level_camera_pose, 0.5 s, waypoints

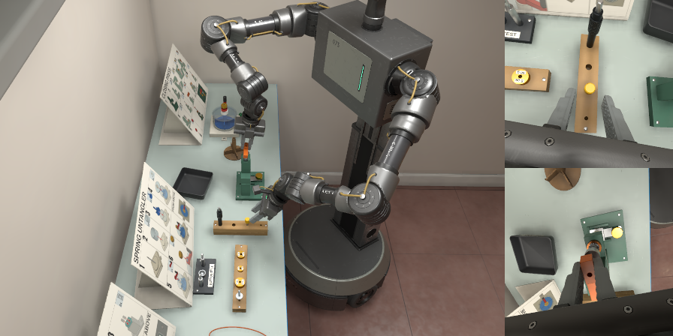R -17 1200 1322, -14 99 0, 99 14 -1, 16. L 14 1302 1067, -57 82 9, 16 0 99, 39. Base. Camera 1404, 0 71 71, 100 -1 0
R496800581486599500599514499016 L504826517443582509516500599039 B500500500

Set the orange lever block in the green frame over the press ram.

R497801580487599500599513499000
